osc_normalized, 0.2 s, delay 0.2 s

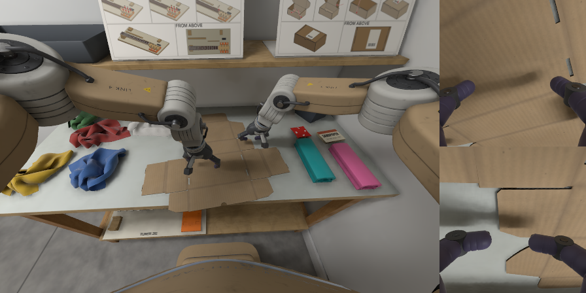R 563 -166 822, 37 9 -93, -11 99 6, 34, tips 0 -28 130, 0 22 129. L 427 40 843, 22 -8 -97, 29 96 -1, 79, tips 0 47 146, 0 -48 147. Base. Head -3 49. Camera 106 -5 1308, 65 -3 -76, -5 -100 0

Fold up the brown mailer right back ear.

[-0.006, 0.000, 0.004, 0.000, 0.000, 0.000, 0.36, 0.000, 0.000, 0.000, 0.000, 0.000, 0.000, 0.006, -0.013, -0.059, 0.000, 0.000, 0.000, -0.40, 0.000, 0.028, 0.003, 0.000, -0.026, -0.001, 0.000, 0.000, 0.000, 0.000, 0.000]
